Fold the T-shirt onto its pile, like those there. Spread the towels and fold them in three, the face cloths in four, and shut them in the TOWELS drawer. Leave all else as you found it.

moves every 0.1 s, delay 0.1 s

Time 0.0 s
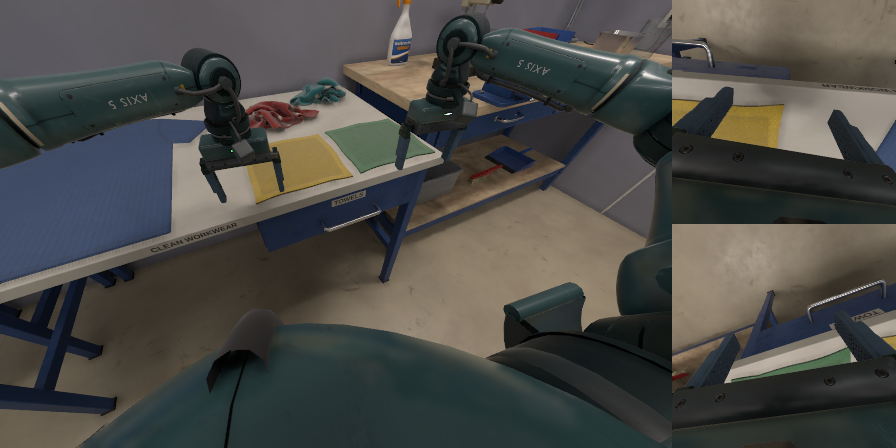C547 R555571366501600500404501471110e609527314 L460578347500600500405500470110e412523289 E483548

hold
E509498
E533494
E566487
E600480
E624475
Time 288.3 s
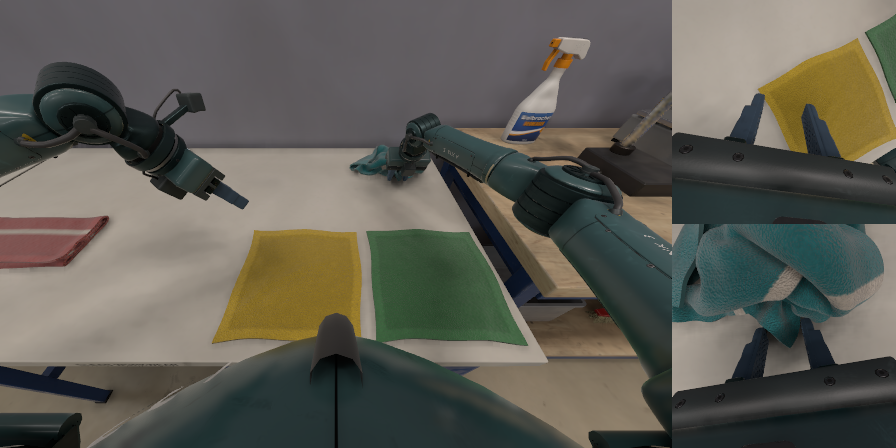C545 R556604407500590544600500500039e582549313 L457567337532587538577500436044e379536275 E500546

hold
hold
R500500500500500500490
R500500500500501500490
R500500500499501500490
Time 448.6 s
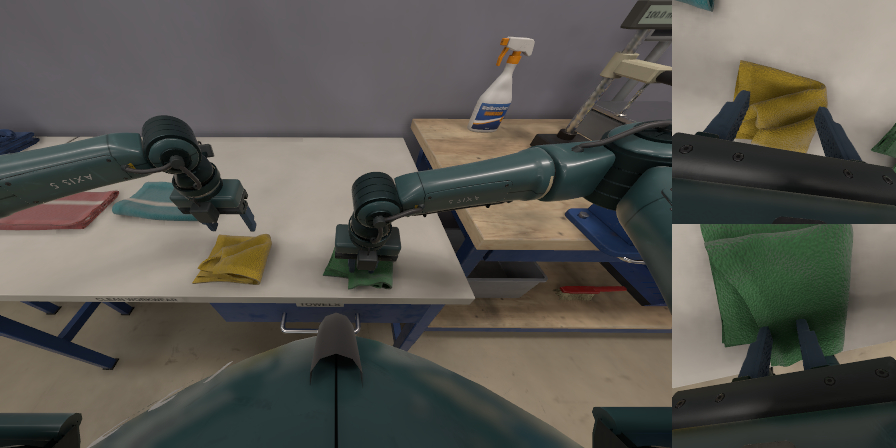C545 R519604322501599514600500494030e592534310 L448589339501598521600499499075e386538285 E500546

hold
hold
R500501500500500501495
hold
hold
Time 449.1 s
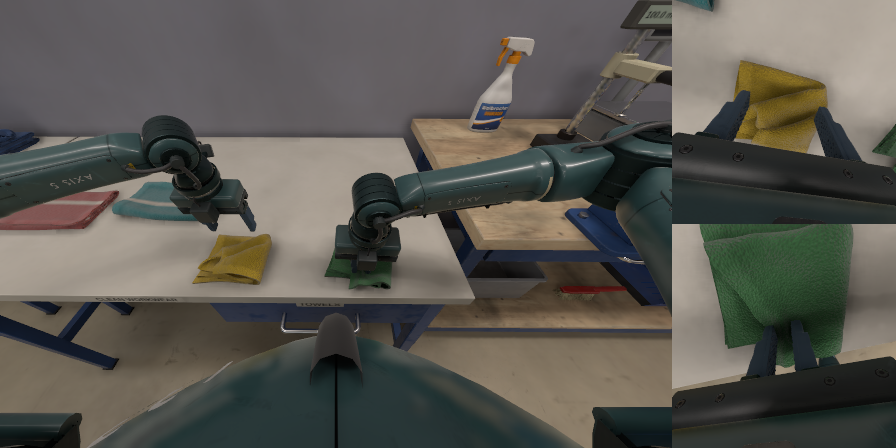C545 R519605322500599514600500494018e592534310 L448589339501598521600499499075e386538285 E500546

hold
R500502500499500500493
hold
R500501500500500500500
hold
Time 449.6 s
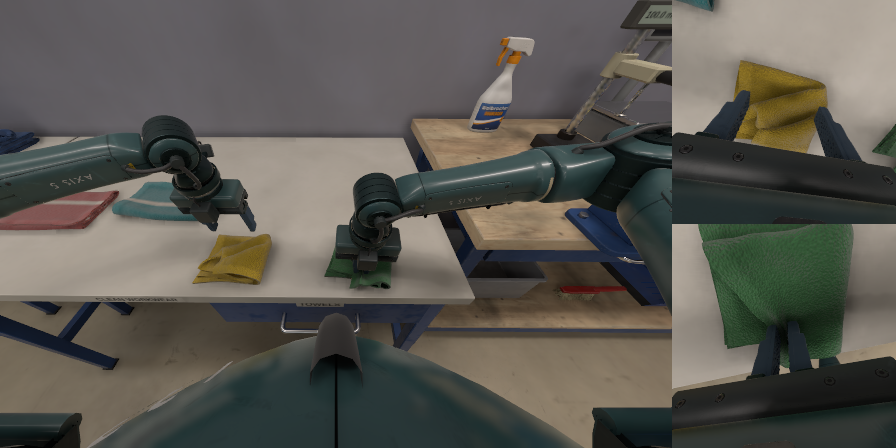C545 R519605322500599513600501494011e593535310 L448589339501598521600499499075e386538285 E500546

R500501500500500500496
hold
hold
hold
R500502500
hold
R500501500
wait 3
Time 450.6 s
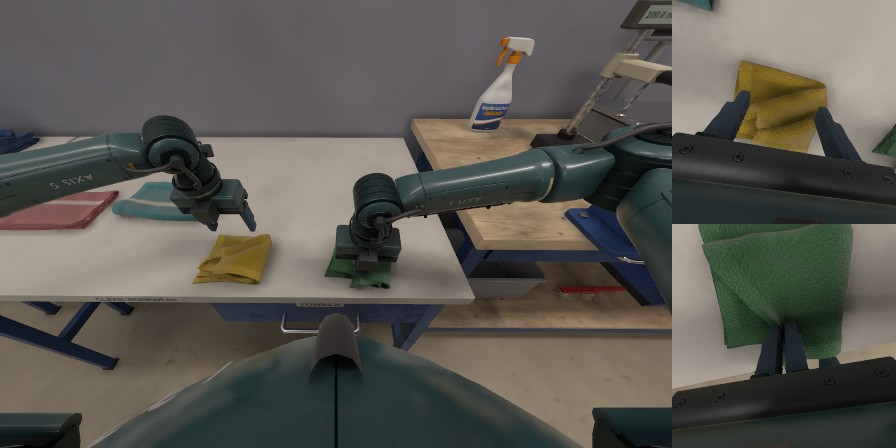C545 R519605322500599514600501494006e593535310 L448589339501598521600499499075e386538285 E500546

R500502500
hold
R500501500
hold
hold
R500502500
hold
hold
R500501500
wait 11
R500502500
hold
R500501500
R500501500
hold
hold
hold
hold
R500502500
hold
hold
R500501500
hold
hold
hold
hold
hold
hold
hold
hold
R500502500
hold
R500501500
hold
R500502500
R500502500
hold
R500501500
hold
hold
R500500500
R500498500500500499500
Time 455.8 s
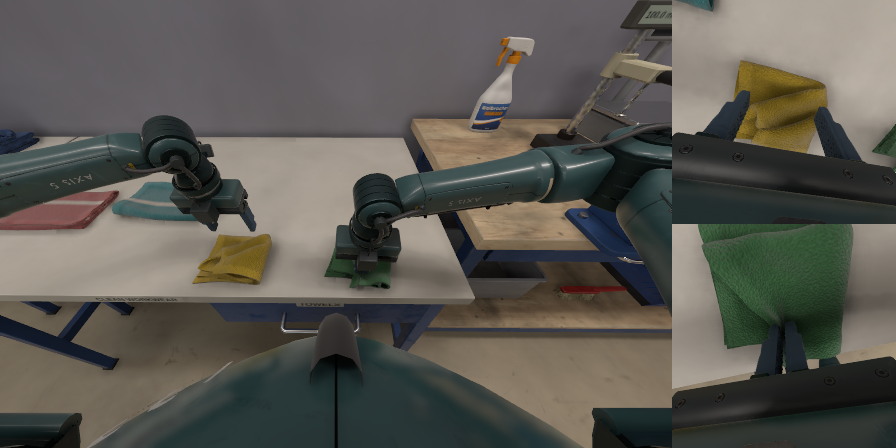C545 R519605322500599514600501494006e593535310 L448589339501598521600499499075e386538285 E500546

R500496501500501499500
R499495502500504499500
R498495504500508500500
R496496506500511500500
R495497506500514500500
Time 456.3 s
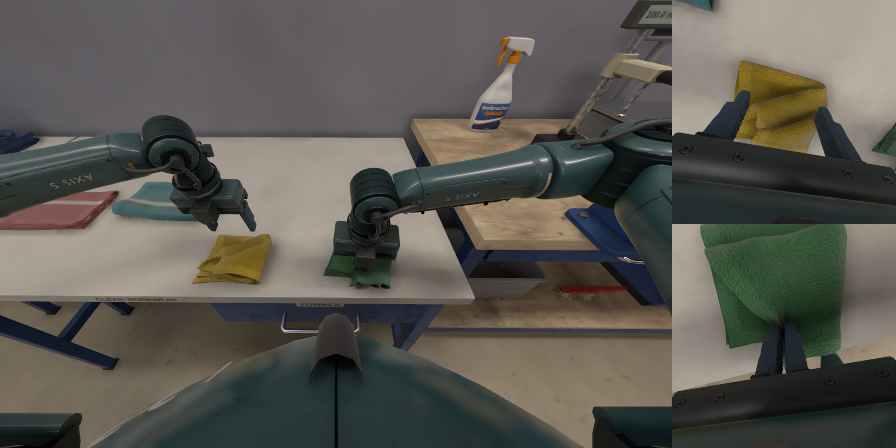C545 R519603323502599514599500488006e591534311 L448589339501598521600499499075e386538285 E500546

R495499506500515500500
R496501505500514500500
R496503504500512500500
R497504503500509500500
R498503502500506500500
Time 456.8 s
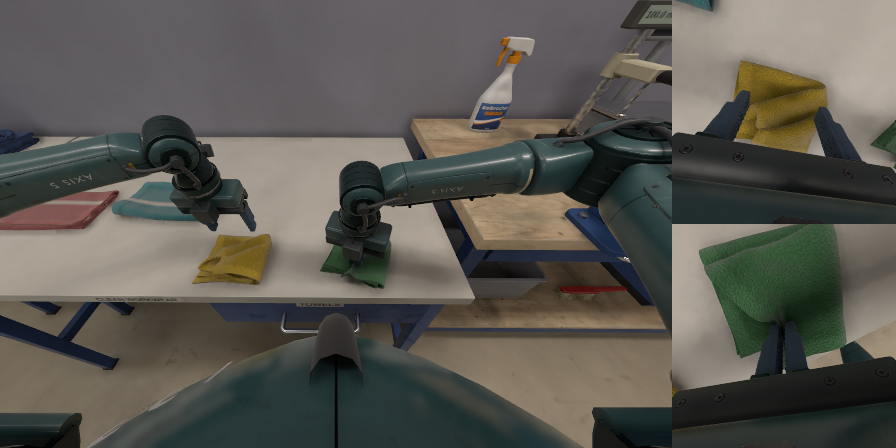C545 R516603326505599513593500464005e587534312 L448589339501598521600499499075e386538285 E500546

hold
hold
hold
hold
R499500500501500500506
R498500501501500500511
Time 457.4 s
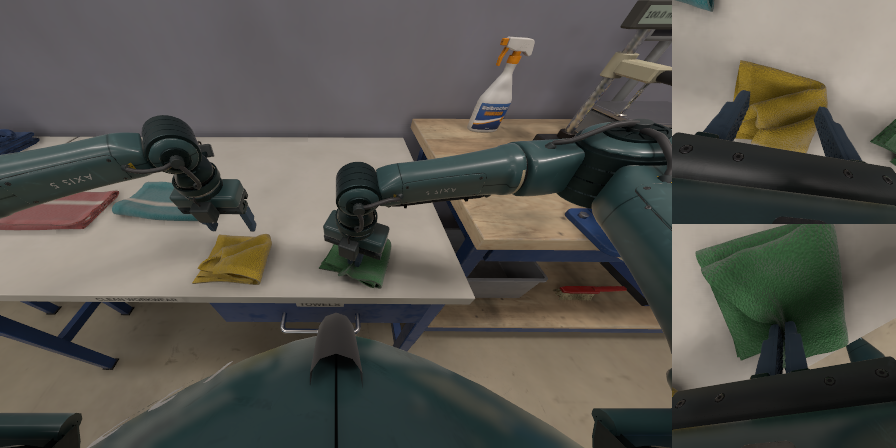C545 R516603327506599512591500459005e586535312 L448589339501598521600499499075e386538285 E500546

R496501502
R495500503500500500514
R493499502
R493497503500500500511
R496491503
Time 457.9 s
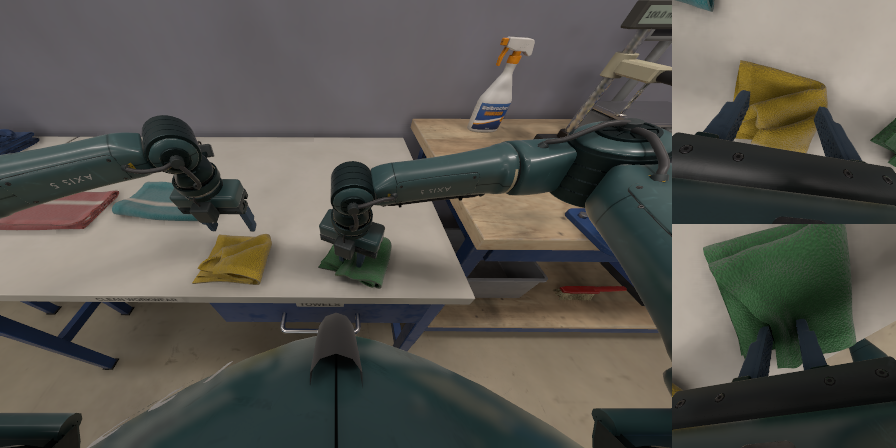C545 R514603327506599513591500459030e584535313 L448589339501598521600499499075e386538285 E500546

R500484504501500499506
R502481504
R503481505502500499509
R506484509502500499500
R509487512502500499509
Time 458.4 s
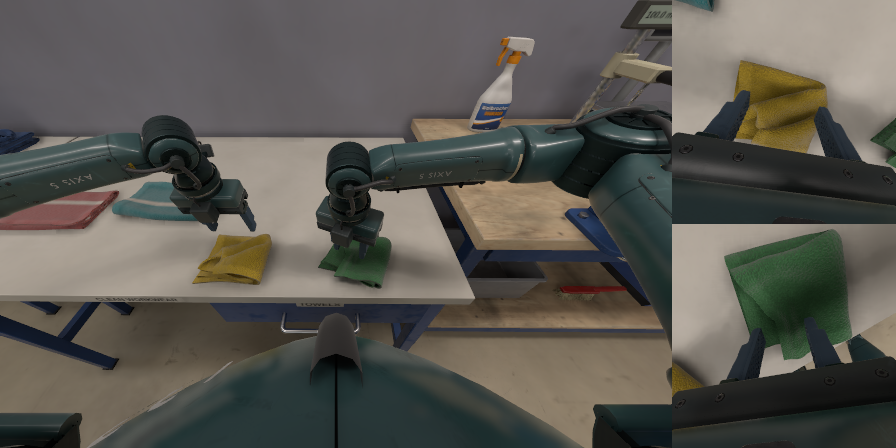C545 R513596330507599515591500459051e584531313 L448589339501598521600499499075e386538285 E500546

R512490514502500499500
R513493515502500499507
R512496514
R511498512501500500503
R508498510502500500500
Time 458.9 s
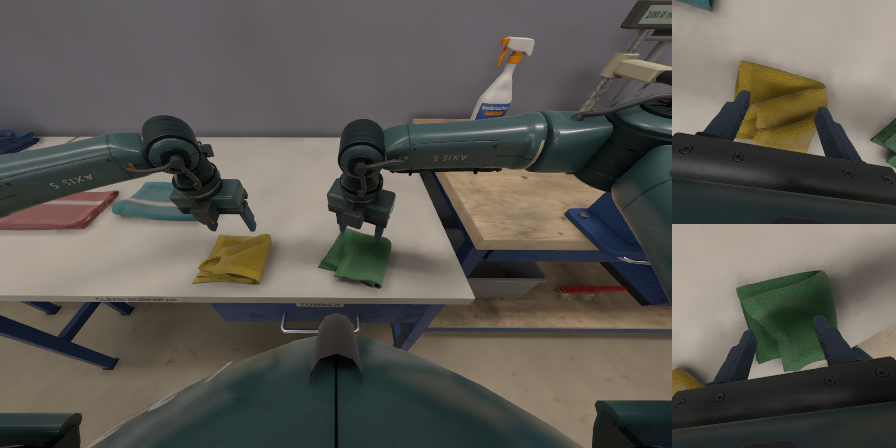C545 R519591337509598518591500459067e588528311 L448589339501598521600499499075e386538285 E500546

R506499507
R503500504
hold
hold
hold
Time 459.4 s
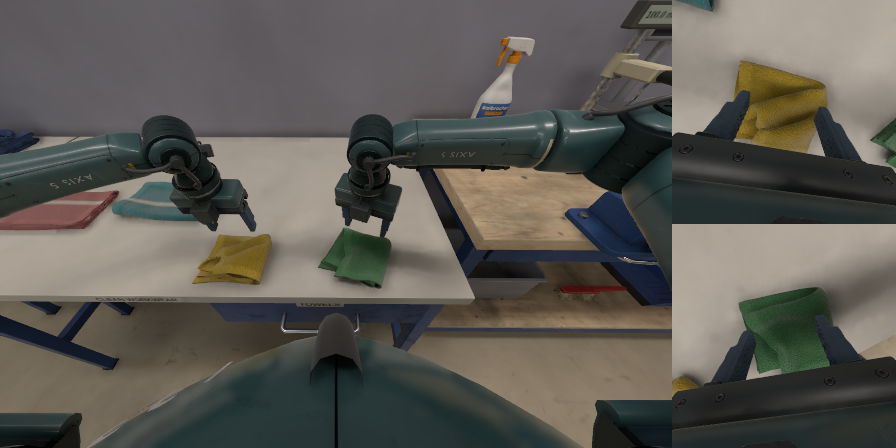C545 R522590340509598519591500459070e590528311 L448589339501598521600499499075e386538285 E500546

R500501498 L498501501500500500495
R499502497499499500496 L496502503499500500484
R499503496 L494503504
R498505495498499500492 L492505505498500501484
R498508494498499501500 L490508506
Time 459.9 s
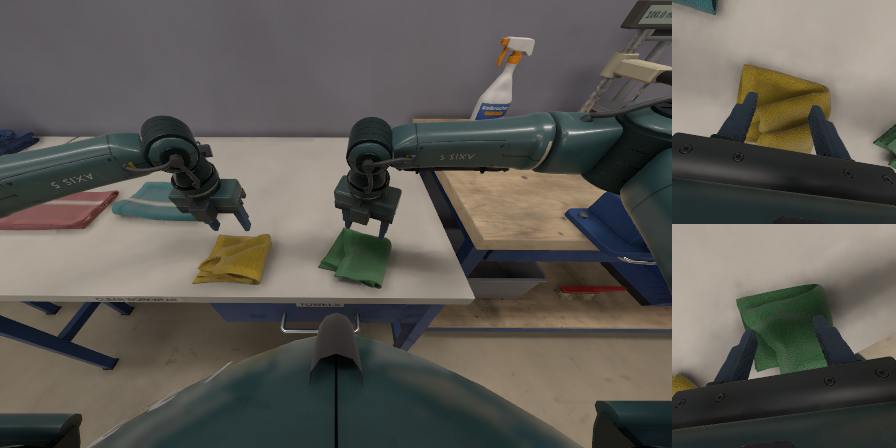C545 R522591339508598519592500460062e590529311 L446590340501598520600500499055e386538285 E500546

R497511493498498501500 L490512507498500500487
R498516494 L490517507
R498519496 L492521506
R499519497 L495522504
R499517498e498505501 L498521502
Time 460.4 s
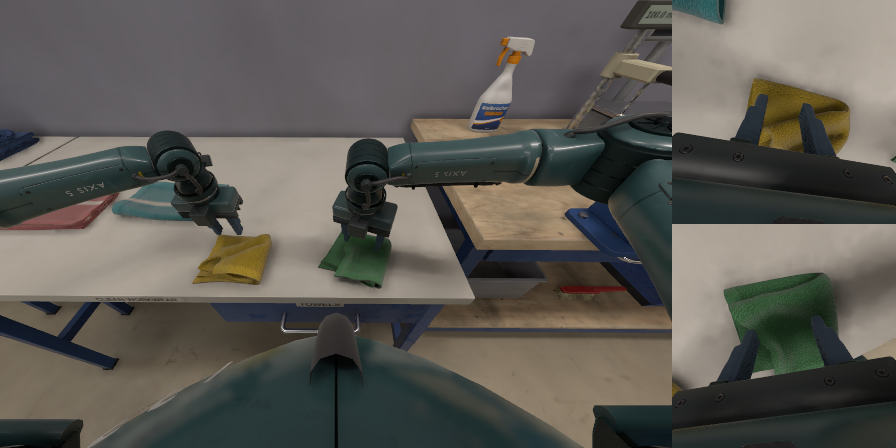C545 R521599336507598516592500462061e589532311 L441599344500598517600500500038e385541284 E500546

R499513499 L499516501
R500509500 L499511500
R500504500499500500497 L500505500
R500502500499500500508
L500500500500500500497
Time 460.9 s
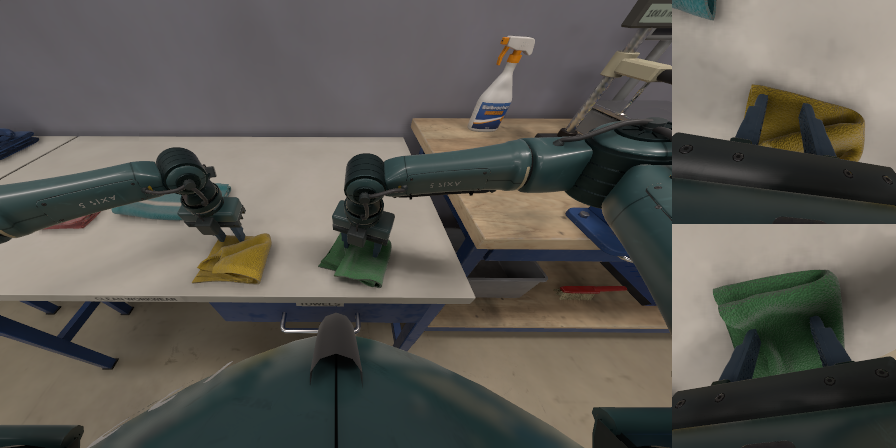C545 R520603335507598516592499462059e589534312 L441605344500598518600500499038e386543284 E500546

hold
L500500500
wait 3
L500501500
R500501500 L500502500
hold
R500501499 L500502499
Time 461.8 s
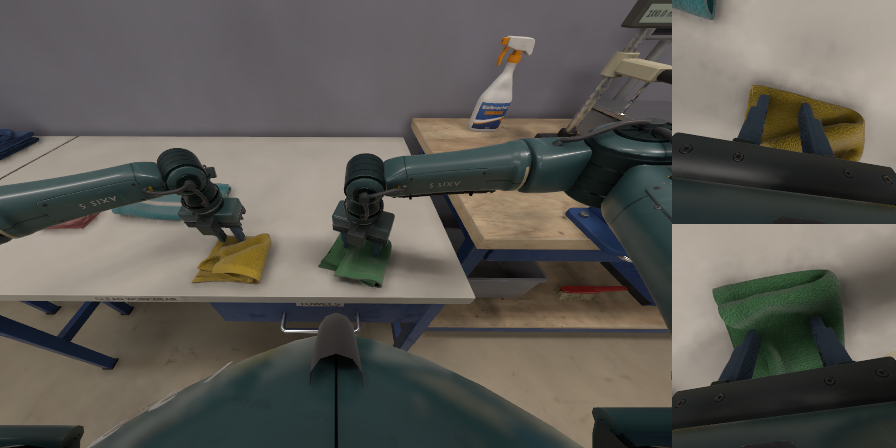C545 R520604335507598516592499462059e589534312 L441605344500598518600500499035e386543284 E500546

R500501497500498500500 L500502498
R500501495500497500500 L500501496
R500501494500496500500 L500501493
R500501493500496500500 L500501492
R500501491500495500500 L500501491
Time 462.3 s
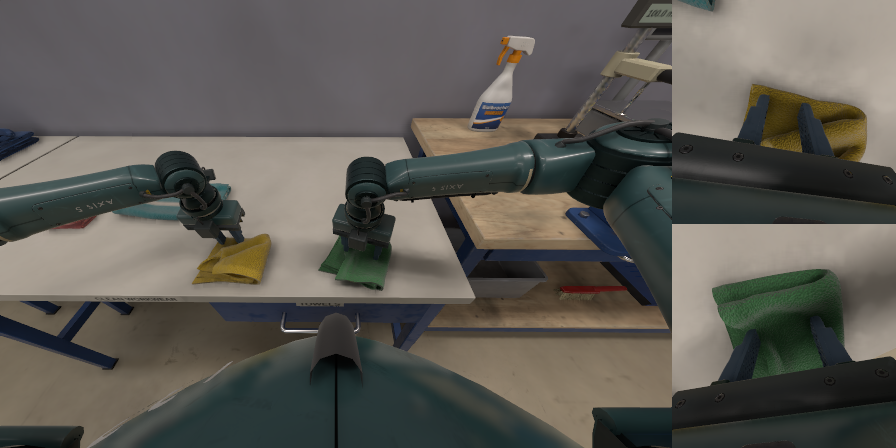C545 R520604333507598516594499466059e589534311 L441605342500598518600500499035e385543283 E500546

R500501490500494500500 L499501491
R500501491500494500500 L499501490
R500501491500494500500 L500501490
R499501490500494501500 L500501490
R499501490500494501500 L499501491
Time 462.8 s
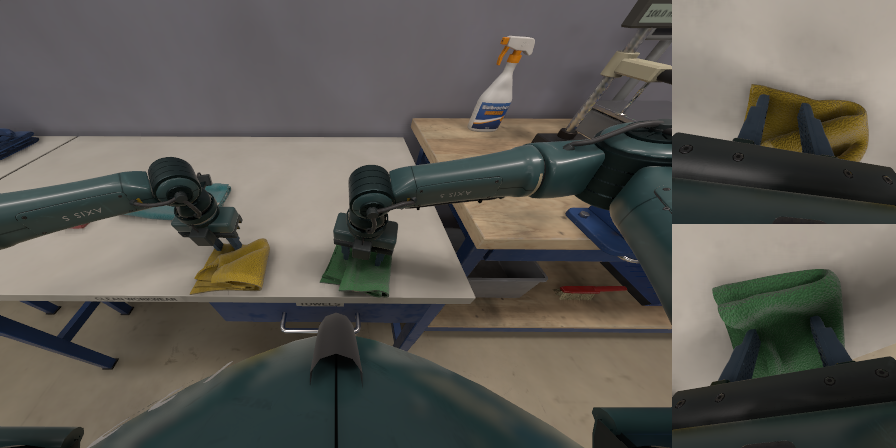C545 R520604328504598517597500477059e591534311 L441605337500598518600500499035e383543281 E500546

R500501490500494500500 L499501491
R500501490500495500500 L500501490
R500501491500495500500 L500501490
R500501491500494500500 L500501490
R500501490500494500500 L500502490
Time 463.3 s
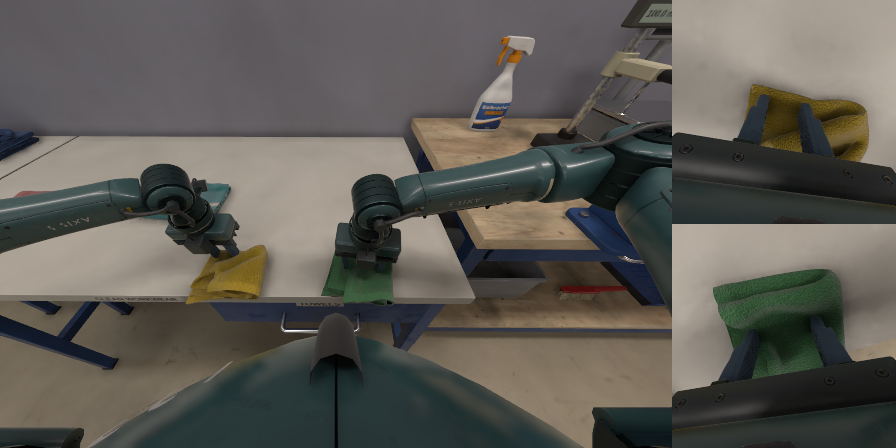C545 R520604323502598518599500487059e592534310 L441605332500598518600500499035e381543278 E500546

R499501490499494500500 L499501491
R499501492499495500500 L499501491
R500501493500496500500 L499501493
R500501494500497500500 L500501495
R500501496500498500500 L500501496
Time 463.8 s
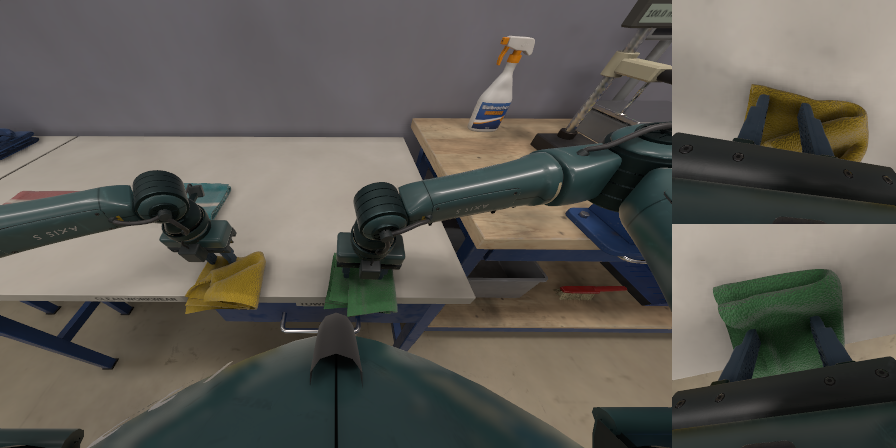C545 R520604319500598518600500496059e593534310 L441605328500598518600500499035e380543275 E500546

hold
hold
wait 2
R500496500 L500497500499500500503
R500490500499500500496 L500492500499500500505
R499483501 L500484501
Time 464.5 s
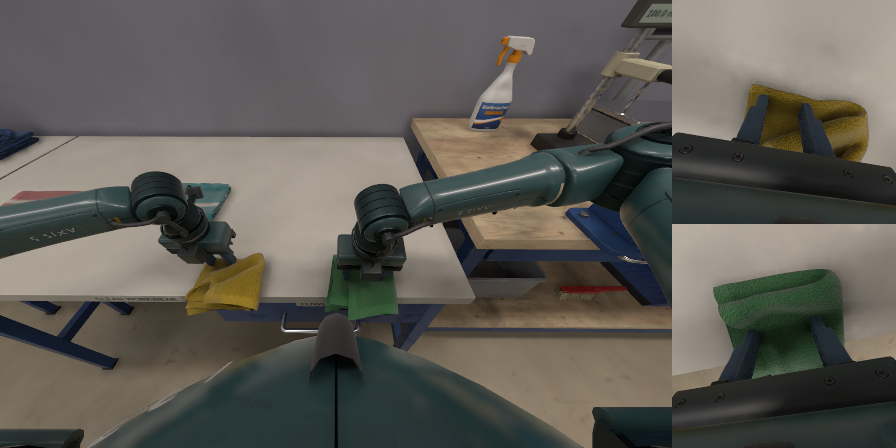C545 R520603318500598518600500497059e593534310 L441605327500599517600500499038e380543275 E500546

R500478501500500500490 L499478501500501500506
R506474500501500500497 L498474501501501501500
R512474498502499500500 L496474501502500500504
R518477498503499500496 L495476502503500500500
R523481498504500500493 L493479502504500500504
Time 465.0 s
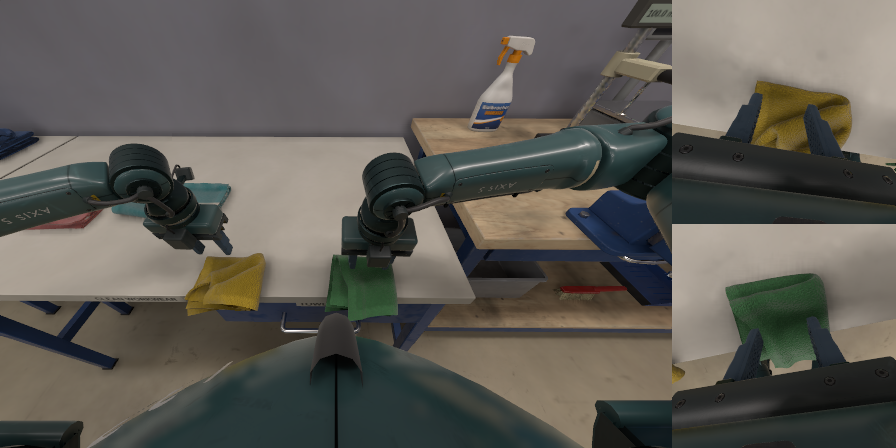C545 R522592318500598519600500498052e597528308 L440593327500598518600500499050e379540274 E500546

R525487498505500499500 L492483502505500500500
R523491498505499499500e523492484 L493487501505500500500
R518494498504499500500 L494491501
R513496499 L496495501502500500500
R507499500 L498498501
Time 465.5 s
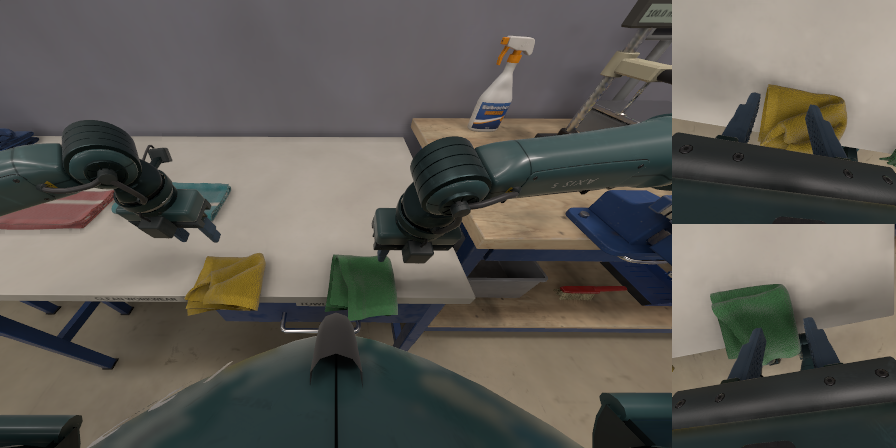C545 R534585316500596527600500499045e609524300 L436585328500597526600500499054e377538269 E500546

L499499500501500500503
hold
hold
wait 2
B499501500
B496504500
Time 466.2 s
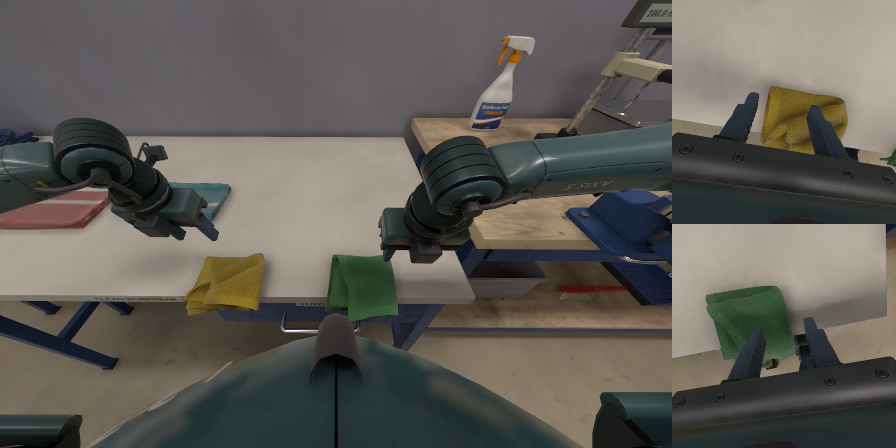C545 R536584316500596527600500499045e610524298 L436584328500596527600500499057e376538268 E500546

R500500499501500500500 B492508500
B488513500
B485517499
B481521499
B477525499
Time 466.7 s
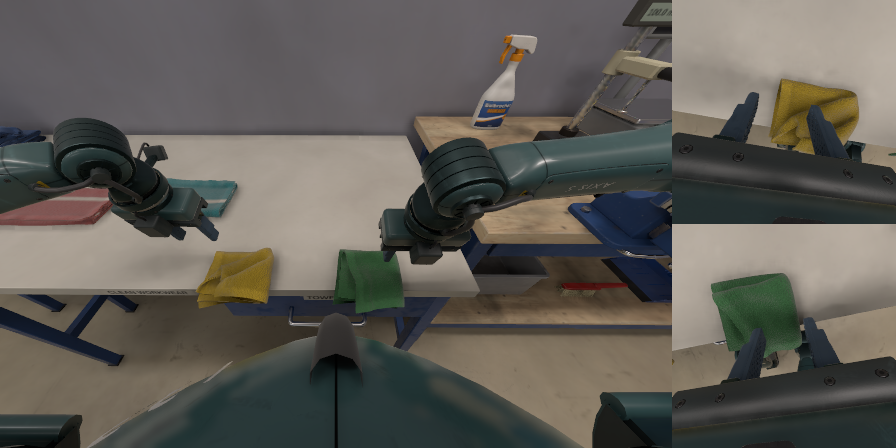C545 R536584316500596527600500499045e610524298 L436584328500596527600500499057e376538268 E500546

B474528499
B471531499
B470533499
B468535499
B466537499
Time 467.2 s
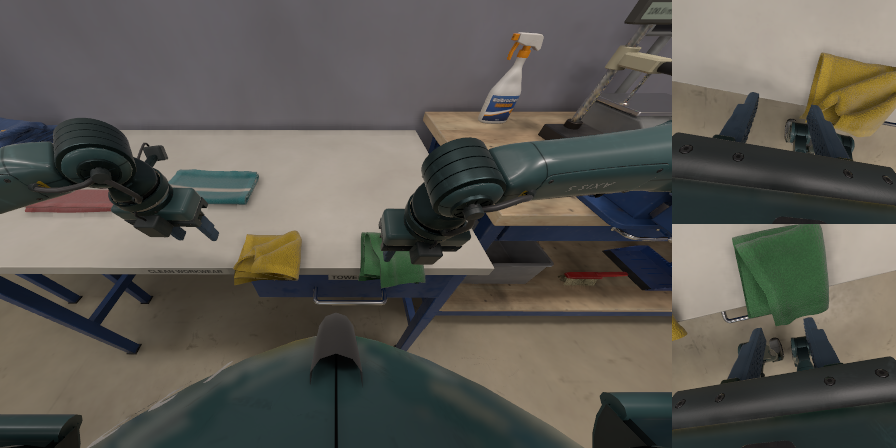C545 R536584316500596527600500499045e610524298 L436584328500596527600500499057e376538268 E500546

B465538499
B465538499
B465537499
B465538499
B467536499
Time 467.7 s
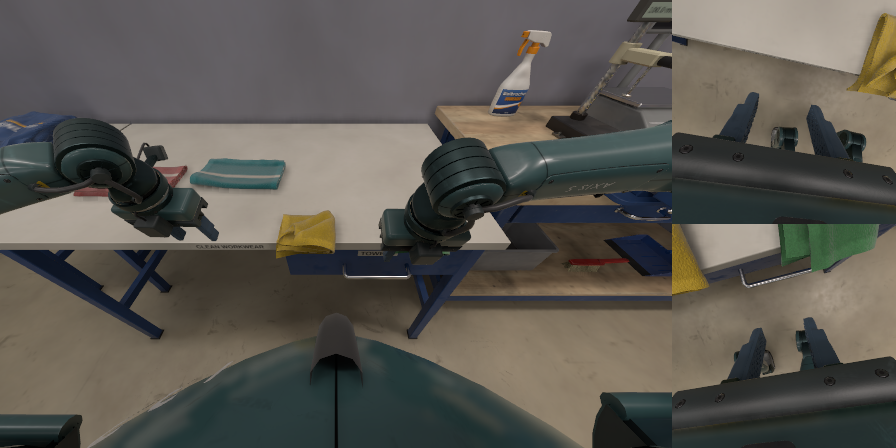C545 R536584316500596527600500499045e610524298 L436584328500596527600500499057e376538268 E500546

R500500501 B468535498
B470533498
B472530499
B476526500
B478524500
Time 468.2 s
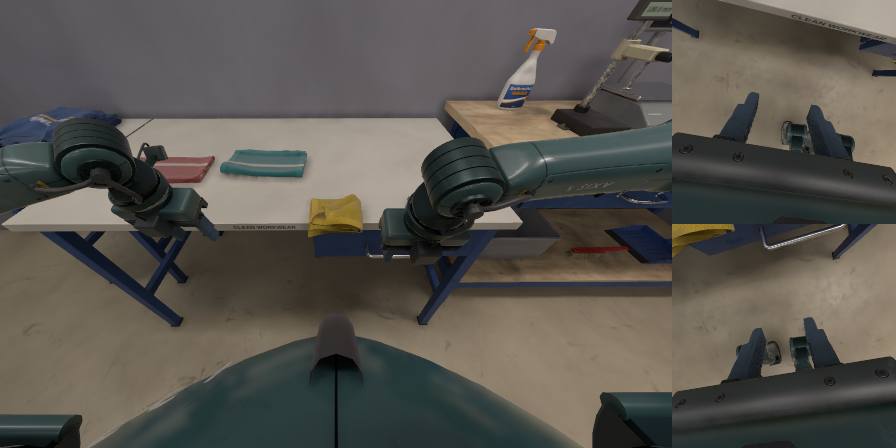C545 R536584316500596528600500499045e611524298 L436584328500596527600500499057e376538268 E500546

B482520499
B485516499
B489512499
B493508500
hold
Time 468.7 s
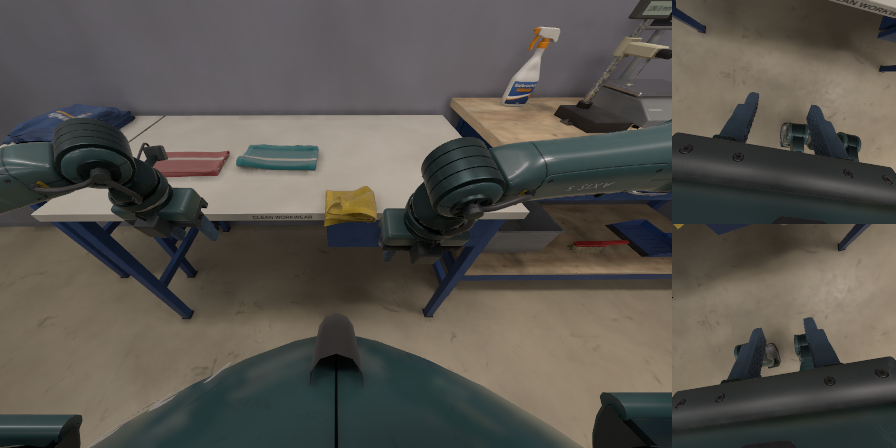C545 R536584316500596528600500499045e611524298 L436584328500596527600500499057e376538268 E500546

hold
hold
hold
hold
hold
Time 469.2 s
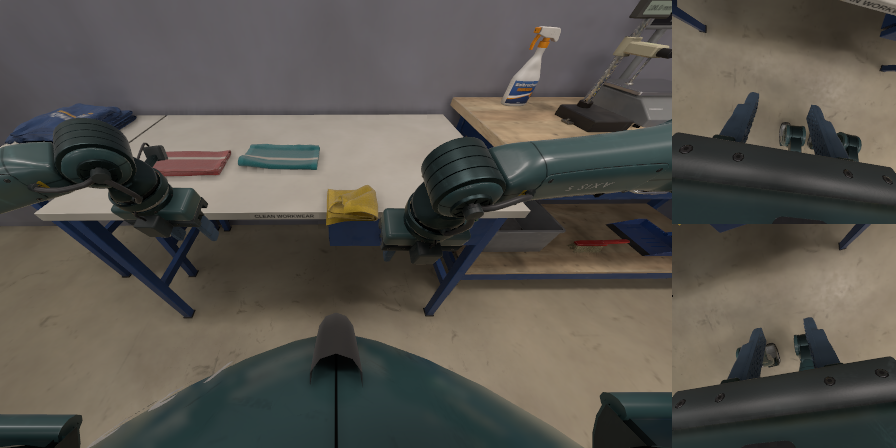C545 R536584316500596528600500499045e611524298 L436584328500596527600500499057e376538268 E500546

R499501499499500501500
R495503497497499503500
R490507493495497506500
R484510489492496509500
R479511486490495512500
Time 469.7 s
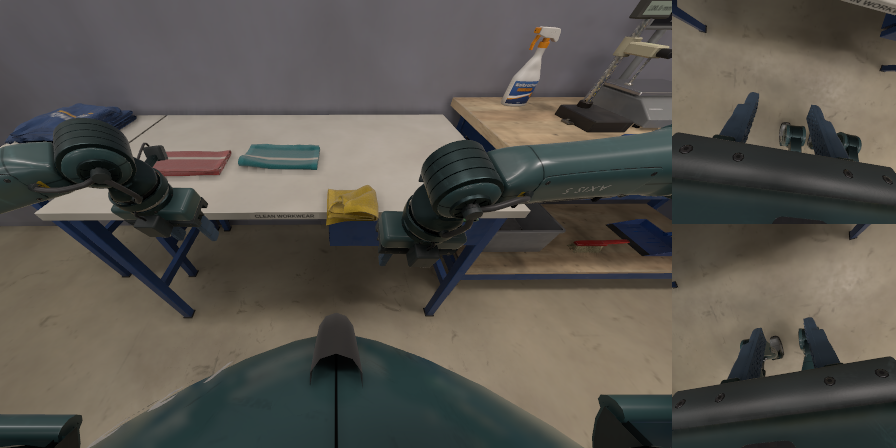C545 R533586314493597522600507502045e611526298 L436584328500596527600500499057e376538268 E500546

R474511484488494516500
R470510482487494520500
R466506481486495524500
R464501483486497527500
R463496487486499530500
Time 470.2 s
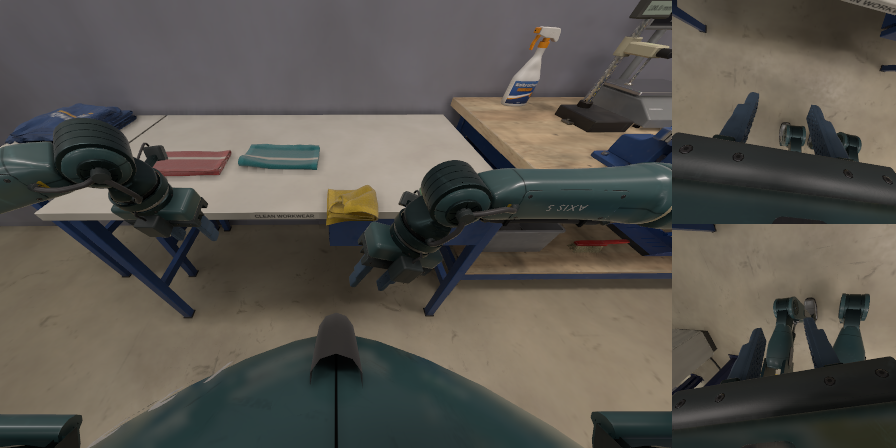C545 R517591305459591497591541506045e614537297 L436584328500596527600500499057e376538268 E500546

R464491493487502532500
R468487502490506533500
R475484512492512533500
R482484524493517533500e512529478
R493487535495522531500e511526476
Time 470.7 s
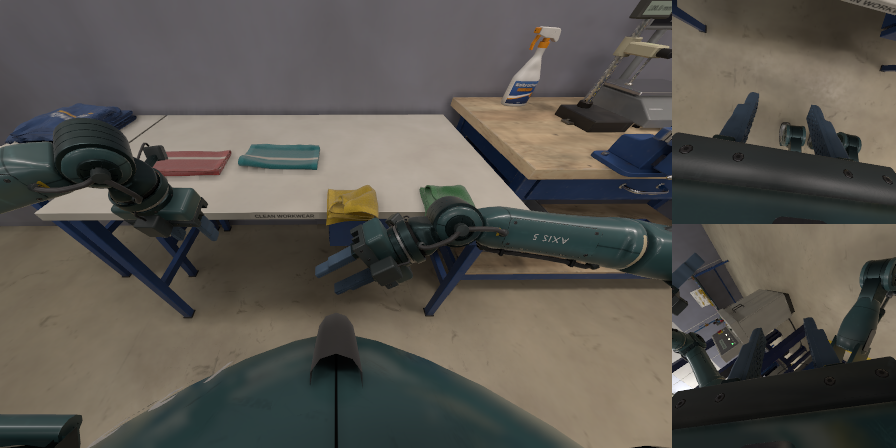C545 R500586306415551491552584486045e619554290 L436584328500596527600500499057e376538268 E500546

R505494544497527527500e511526473
R519502550498531522500e510524471
R531512552499533516500e510521471
R544524552499536510500e509517471
R554533547498536504500e509513471
